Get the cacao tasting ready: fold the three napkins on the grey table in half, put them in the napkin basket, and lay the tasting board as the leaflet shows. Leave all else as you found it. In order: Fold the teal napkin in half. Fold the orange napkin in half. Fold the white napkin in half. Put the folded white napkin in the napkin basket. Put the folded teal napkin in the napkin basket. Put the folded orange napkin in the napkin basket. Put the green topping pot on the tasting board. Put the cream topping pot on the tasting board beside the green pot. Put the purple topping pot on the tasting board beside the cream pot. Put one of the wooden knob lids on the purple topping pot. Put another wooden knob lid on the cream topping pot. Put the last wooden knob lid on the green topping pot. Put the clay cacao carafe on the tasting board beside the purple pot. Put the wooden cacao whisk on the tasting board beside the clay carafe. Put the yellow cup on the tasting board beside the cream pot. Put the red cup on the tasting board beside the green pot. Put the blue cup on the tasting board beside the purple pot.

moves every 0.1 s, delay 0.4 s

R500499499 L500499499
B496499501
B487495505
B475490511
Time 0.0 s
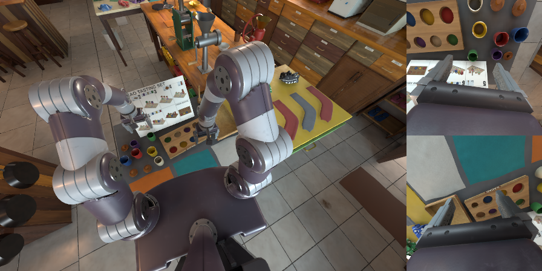C561 R506658334501600499405500469094e521538308 L418654347500600499405500469094e433550299

B463486516
B453483519
B446480522
B442477524
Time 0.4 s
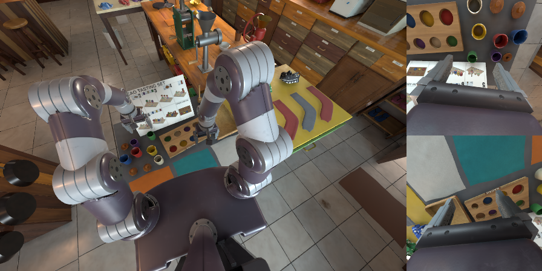C561 R507659333501600499405501469094e523538305 L419655346501600499405500469094e435549296

B440477525
B443478524
L501500500 B447480522
R500500500 B455483519
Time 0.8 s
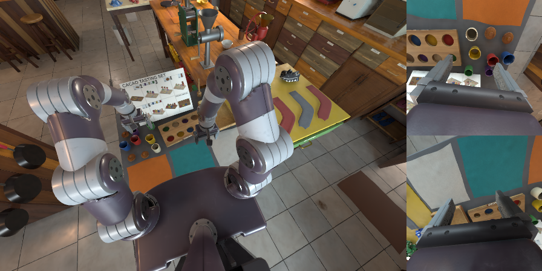C561 R506658334501600499405500469094e521538308 L418654347501600500405500469094e434549299

B465487515
B477491509
B489496504
hold
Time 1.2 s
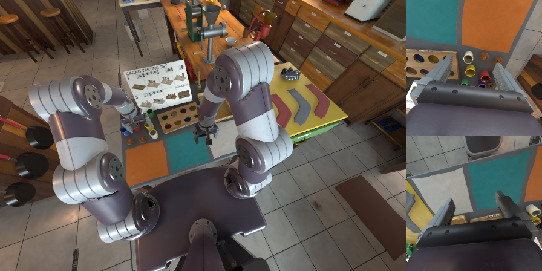C561 R506658334500600499405500469094e520538309 L417654348500600500405500469094e432550300

hold
hold
hold
hold
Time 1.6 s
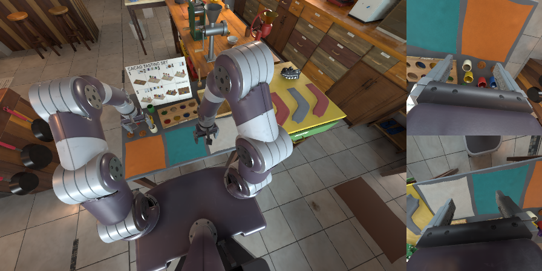C561 R506658334500600499405500469094e520538309 L417654348500600500405500469094e432550300

hold
hold
hold
hold
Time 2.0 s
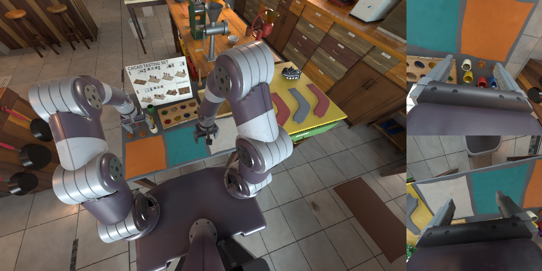C561 R506658334501600499405500469094e521538308 L418654347500600499405500469094e433550299

hold
R500502501500504500500 L504502498500504500500
R498505503500509500495 L507505498500509500495
R497508506500513500500 L509509498500513500500
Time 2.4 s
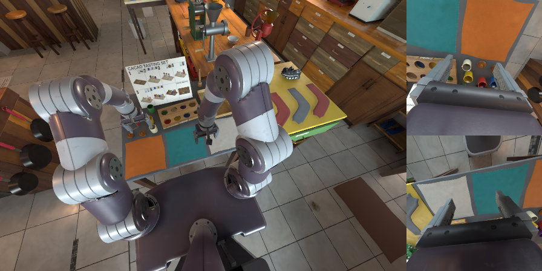C561 R506658334501600499405500469094e521538308 L418654347500600499405500469094e433550299

R496509509500516500496 L511511498500516500493
R496510509501518500500 L512512498500518500500
R496511508501518501497 L512512498501518500496
R496511508501518501500 L512512497501518500500
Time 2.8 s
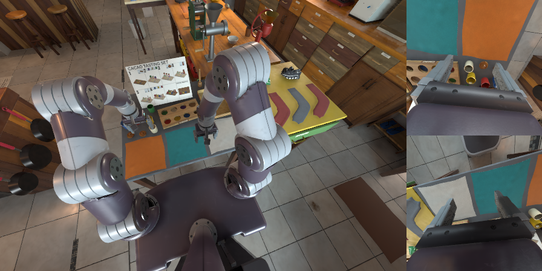C561 R505660336501600499402501481089e519540310 L420657347500600499402500480089e434551300

R496510508500518500496 L512512497500518500497
R495510509500518500500 L512512497500518500500
R495510509500518500497 L513512498500518500496
R496511509501518501500 L512512498500518500500
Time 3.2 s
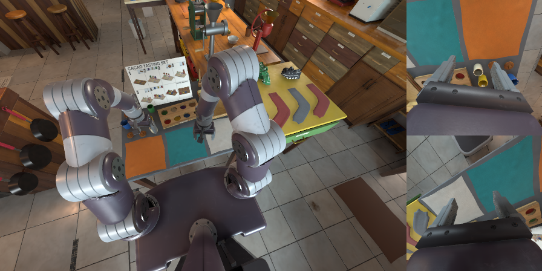C561 R503665339500600499400500507082e517544315 L425662346500600500400500506081e436553302

R496510509501517501496 L512512497500518500497
R496510509501517500500 L512512497501518500500
R496510508500518500497 L512512497501518500496
R496511508500518500500 L512512498500518500500
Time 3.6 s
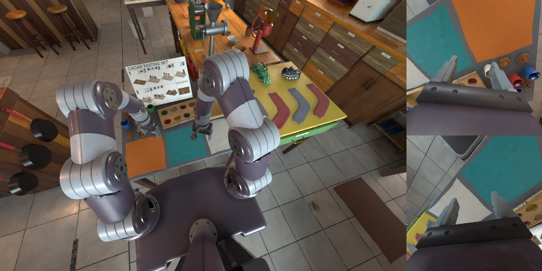C561 R501670344500600499406501534075e514549320 L430668346500600499406500533074e438555304

R496510509501518500496 L512512498500518500497
R495510509501518501500 L512512497500518500500
R495510508501518501497 L513512497501518500496
R496510508500517500500 L512512498501518500500
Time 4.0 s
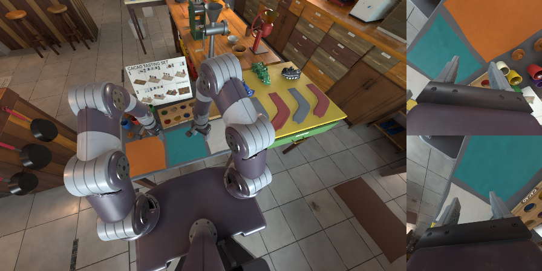C561 R499675348500600499418501557068e512553324 L435674345500600499418500557067e441558307

R496510509500517500496 L512512497500518500497
R496511509501518500500 L512512497500517500500
R496513508501517500500 L512514498500517500497
R496519507500515501500 L511520498500515500500
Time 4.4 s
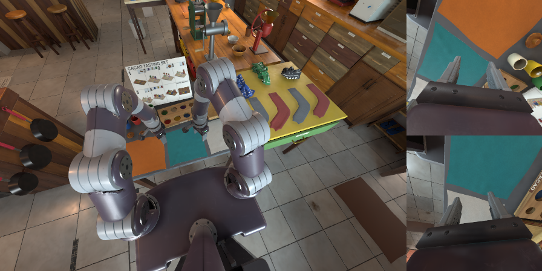C561 R497680352500600499436501577061e510558328 L440679345500600500436500577060e444562309

R496526506500513501496 L510527498500513499500
R497530505501510500500 L509531499501510499500
R498530504501506500500 L507531499501507500500
R499525502501504500500 L505524499501504500500
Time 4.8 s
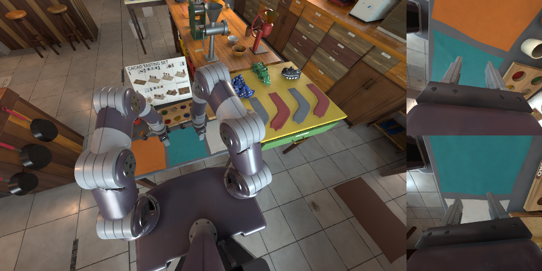C561 R495686356500600499457501590057e508565332 L445686344499600499457500590054e447567312

R500517501501503501500 L504516499501503500497
R500508500 L502508499
L501502499500500500500
hold
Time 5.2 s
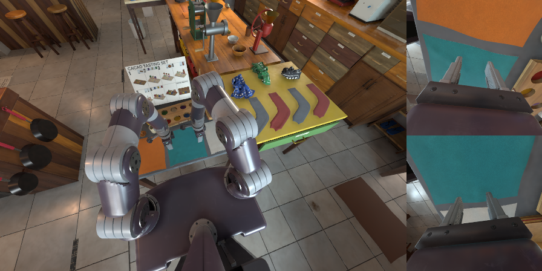C561 R494699357500600499468501595053e505576337 L448699344500600500468500595054e449577316

hold
hold
hold
hold
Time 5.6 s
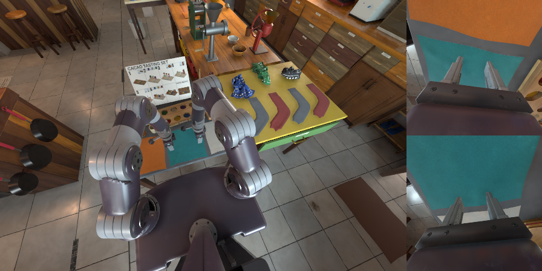C561 R494701358499600500469500595053e505578338 L449701344500600500469500595051e449579317

hold
R500498498 L500499498
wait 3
R500501499 L500501499
R500504499 L501503499
R500506498500500499500 L501506499
R500508498 L501507499
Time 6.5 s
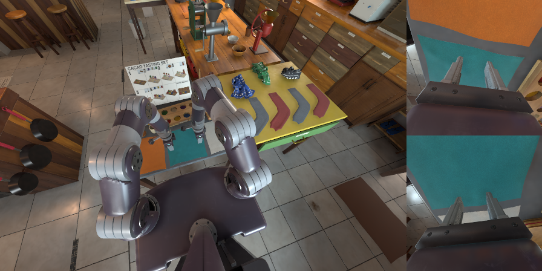C561 R494701358499600500469500595053e505577337 L449701344500600500469500595051e449579317

R501509498 L501508499
R501508498 L501508499
R501505499 L501506498
R500503499 L500503498
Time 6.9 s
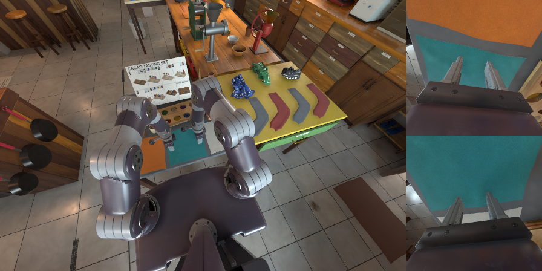C561 R494704357500600500469500595053e504580338 L449704344500600500469500595051e449581318

R500501499 L500501499
hold
hold
hold
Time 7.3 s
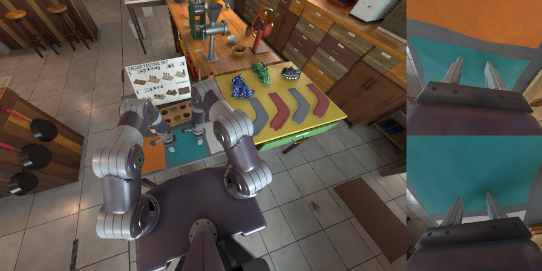C561 R494707357500600500469500595053e504582339 L449706343500600500469500595051e449584319

hold
R500501499 L500500500
R500502499 L500502500
R500502499 L500502499
R500502500500500500497 L500502499
R500502500500501500508
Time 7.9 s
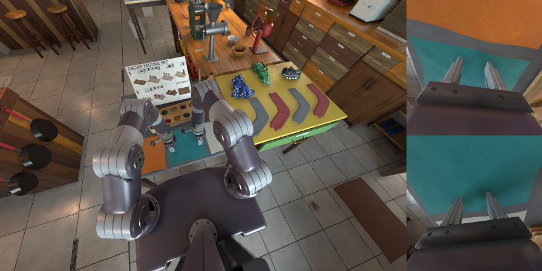C561 R494707357500600500469500595053e504583339 L449707344500600500469500595051e449584319

R500501500 L500502499
hold
R500502499
hold
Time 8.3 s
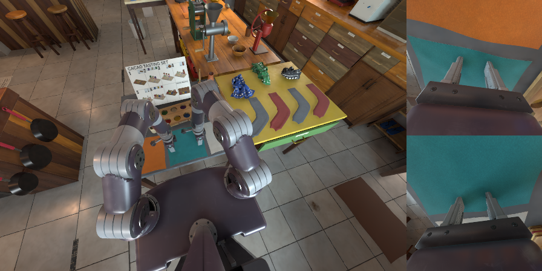C561 R494707357501600500470501595051e504583340 L449707344500600500469500595051e449585320

hold
hold
R500502499500500500493 L500502499500500500493
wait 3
R500501499501500500493 L500502498501500500493
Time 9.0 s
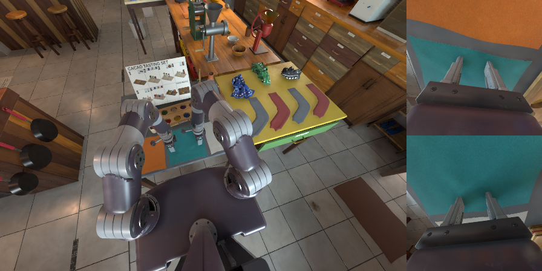C561 R494707357501600500469501595050e504583340 L449707344500600500469500595051e449585320

hold
R500502499 L500502499
hold
R500502500500500501494 L500502499500500500494
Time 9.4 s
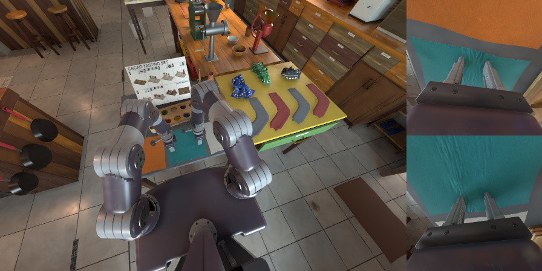C561 R494707358501600500470501595039e504583339 L449707344500600500469500595039e449585320

hold
hold
hold
R500501500501500500493 L500502500500500500493
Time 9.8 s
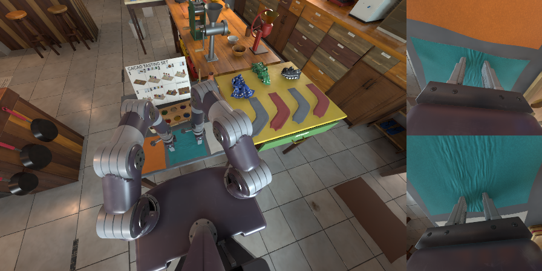C561 R494707357501600500469501595033e504583340 L449707344500600500469500595033e449585320

hold
R500502499
hold
R500502500500500500494 L500501499501500500493
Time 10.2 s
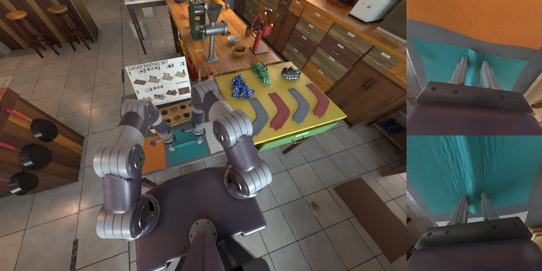C561 R494707358500600500470500595026e504583340 L449707344500600500469500595027e449585320

hold
L500502499
hold
R500502500501500500493 L500502499500500500494
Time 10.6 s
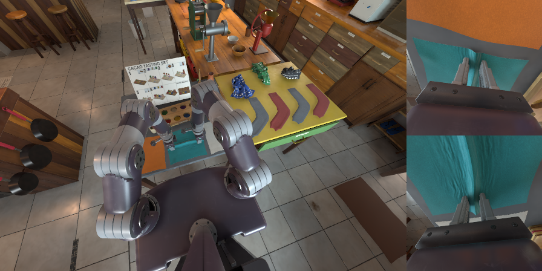C561 R494707357501600500470500595021e504583340 L449707344500600500469500595020e449585320

hold
hold
hold
R500501499500500501495 L500502500500500500494
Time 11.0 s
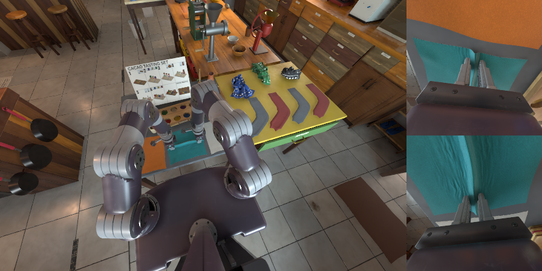C561 R494707358501600500470500595014e504583340 L449707344500600500469500595015e449585320

R500502499
L500502499
hold
R500502500500500500497 L500502499500500500497
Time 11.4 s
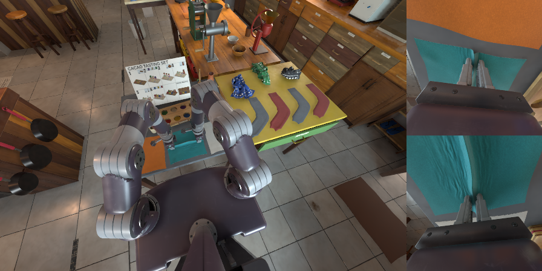C561 R494707357500600500470500595009e504583340 L449707344500600500469500595008e449585320

hold
L500502499500500500505
hold
R500502499500499500495 L500502499500500500495
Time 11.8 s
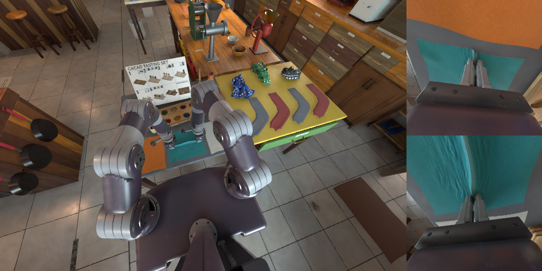C561 R494707357500600500470500595004e504583340 L449707344500600500469500595002e449585320

hold
R501502499
hold
hold
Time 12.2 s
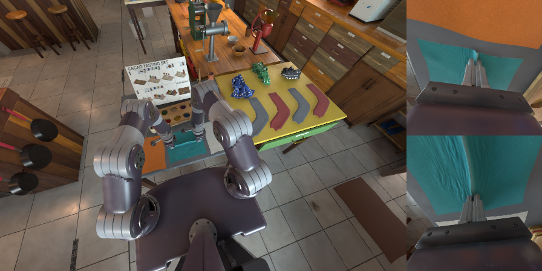C561 R494707358500600500469501595002e504583340 L449707344500600500469500595002e449585320

hold
hold
hold
R501496499 L500497499
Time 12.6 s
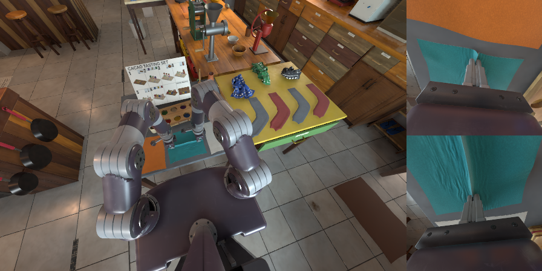C561 R494707358500600500469501595002e504583340 L449707344500600500469500595002e450585320

R500489500501501500500 L500490499500501499500
R500480500 L500481499
R500475499500501500500 L500475499
R500473501500501500500 L499473500501501500500
R499474504501501500500 L498474503
R498475508502500501500 L498475507502500501500
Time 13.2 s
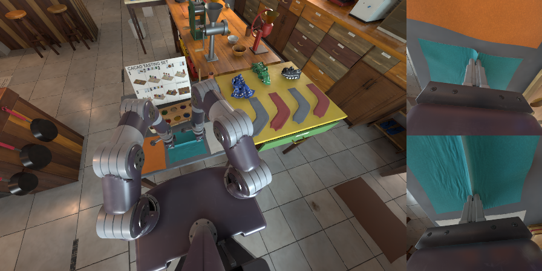C561 R494704357500600500470500595002e505579337 L449705344500600500470500595002e449581317

R497475510503499501500 L497475509503499501500
R496475511503499501500 L497475509503499501500
R496476511504499500500 L496476509503499501500
R496479513504499501500 L496479512504499502500
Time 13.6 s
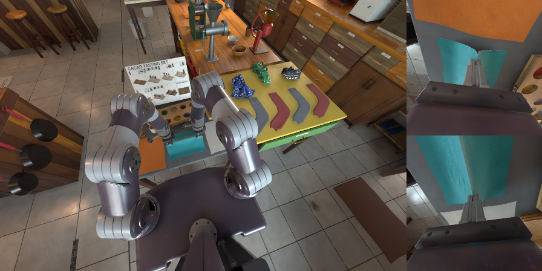C561 R494693359500600502471498596002e507570335 L448694345500600502471499596002e449572315

R495482516505500501500 L495482516504500502500
R494487521505500501500 L494487520505500502500
R493490523506500502500 L492490523506500502500
R493492522506500502500 L492493522506500502500
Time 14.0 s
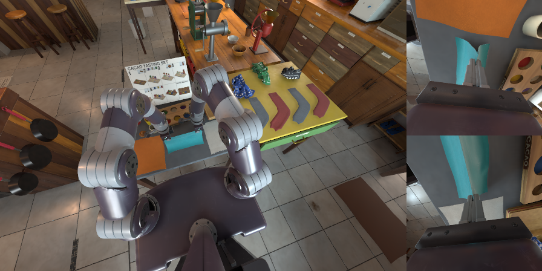C561 R492683364498600507469493595002e508563332 L447684350499600507469493595002e448565311

R494493519505500501500 L494493519505500502500
R495495515504500501500 L496495514504500501500
R497496509503500501500 L497496509503500501500
R499497504 L498498504
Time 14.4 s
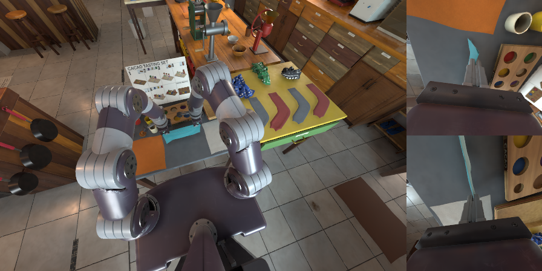C561 R489678373496599514470485594002e509562332 L444679359496599514470486594002e448564311

hold
R500500499501500500500 L500499499501500500500
R500500499
hold
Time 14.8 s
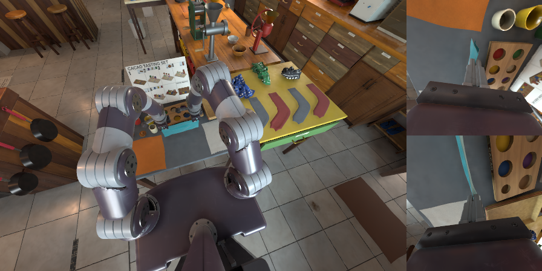C561 R487677379494598519470480593002e509563332 L442677364494598518470481593002e447565311

hold
hold
hold
hold
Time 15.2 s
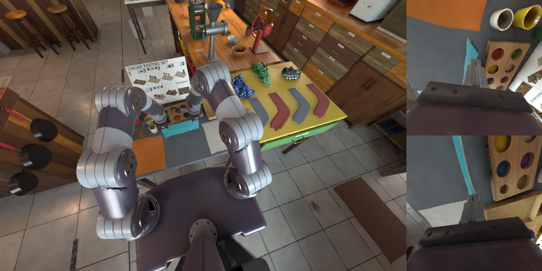C561 R487677379494598519470480593002e509563332 L442677364494598519470480593002e447565311

hold
hold
hold
hold
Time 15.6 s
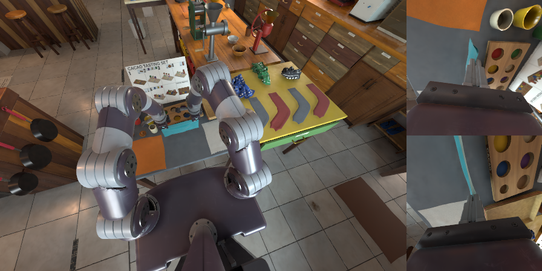C561 R487677379494598519470480593002e509563332 L442677364494598519470480593002e447565311

hold
hold
hold
hold
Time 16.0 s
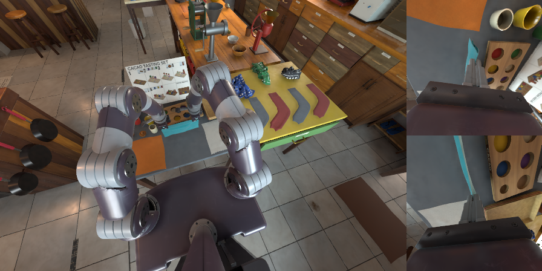C561 R487677379494598519470480593002e509563332 L442677364494598519470480593002e447565311

hold
hold
R501502497 L501502497
R502506494499500500500 L502506494
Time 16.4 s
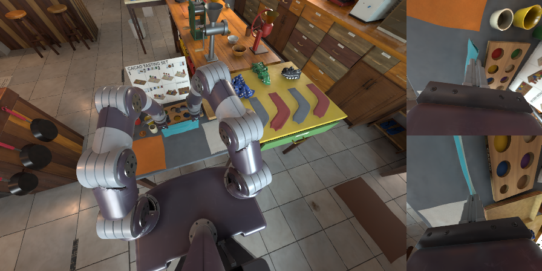C561 R487677379494598519470480593002e509563332 L442677364494598519470480593002e447565311

R503509490 L503509491499500500500
R504511488499500500500 L504511489
R504510487 L504511487499499500500
R504510486499499500500 L504510485499499500500
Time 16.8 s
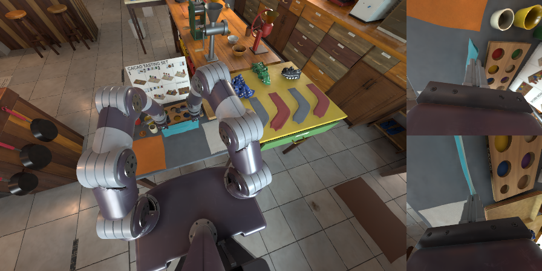C561 R488678378494598519470480593002e509564333 L443678363494598519470480593002e447565311

R504509485499500500500 L504509485499500500500
R504510485499500499500 L505510485498500500500
R504511486498500499500 L505511486498500499500
R504512487 L504512486
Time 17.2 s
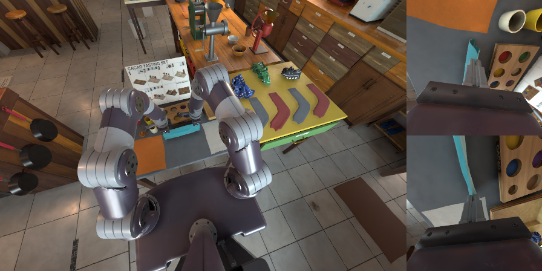C561 R489683373494598517469482593002e508565333 L444683359494598517469482593002e448567312

R504512487499500500500 L504512487499500499500
R504512487499500500500 L504512488
R504512488499500500500 L504512487499500500500
R504512488499500500500 L504512488499500500500
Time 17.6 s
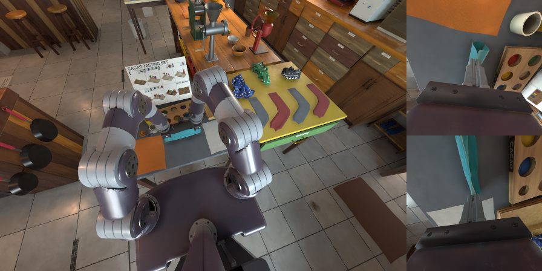C561 R491689367495599515469484594002e508568333 L446689352495599515469484594002e449569312

R503513488499500499500 L503512488
R503513488499500499500 L503513488499500499500
R503512488499500500500 L504513488
R504512488499500500500 L504513488499500500500
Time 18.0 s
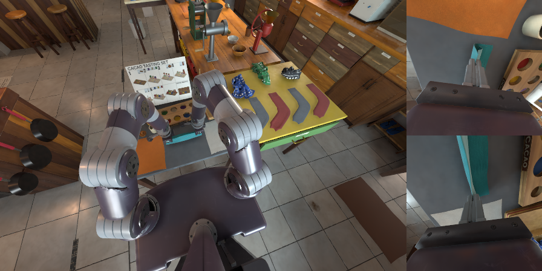C561 R493693363495599513469486594002e507571333 L448694348495599513469486594002e450572313

R504513487 L504512488499500500500
R504512487499500500500 L504512487499500500500
R503510488499500500500 L503511488499500500500
R503509490 L502509490499500499500
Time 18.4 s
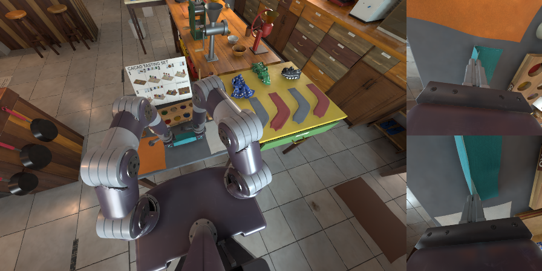C561 R494699358496599512469488594002e507576332 L449700344496599512469487594002e451577313

R502507492499500499500 L502506492499500499500
R502504494 L502504494
L501503497
R500501499
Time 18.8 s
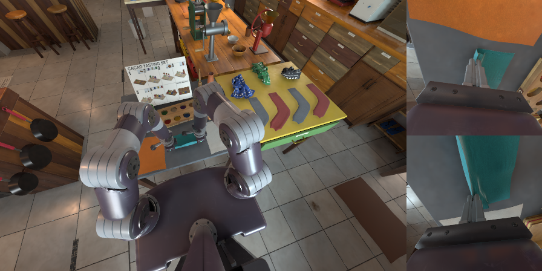C561 R495704354496599510469489594002e507580331 L451704339497599510469489594002e452581312

R500500499
hold
R501499499500500500510 L500499499500500500510
R501499497 L501499497
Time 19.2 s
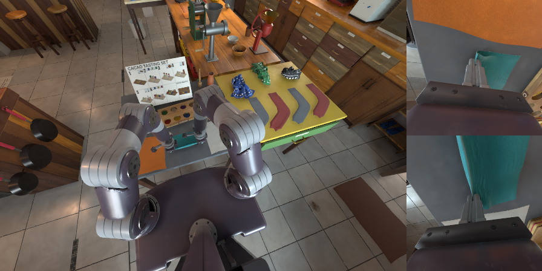C561 R496706352497600509469490595002e507581330 L451706338497599510469490594002e452582312

R501499495500500500521 L502499494500501500525
R502498492 L502499491
R503498489500500501512 L503498488499500500512
R504496487499500500500 L504496487
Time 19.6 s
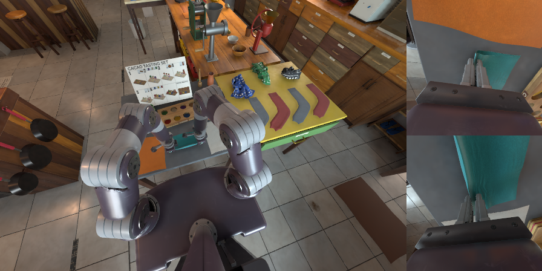C561 R496706352497600509469490595012e507581330 L451706337497600509469490594012e452582312

R504494488498500499504 L504494488498500500504
R503491491497500499500 L503491491498500499500
R501489495497500500503 L501489494497500499504
R501488496497500499500 L500488496497500499500
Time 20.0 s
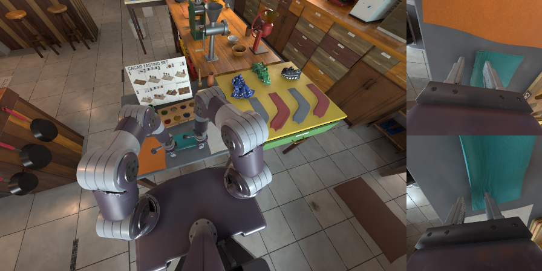C561 R497705348497600509469490595044e508580327 L452705334497600509469491595044e453581309

R501488497 L500488497497500499500
R500487498498500499500 L500487498
R499487499498500499500 L500487499498500500500
R498487501498500499500 L499488500
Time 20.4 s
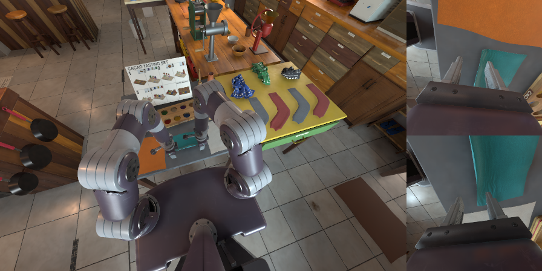C561 R498700346498600505469495595051e506575331 L453701331498600505469495595052e453575312

R498488503 L498489501498500500500
R500490500498500500500 L498489501498500499500
R501491499 L499489501
R499491499498500500500 L499491500
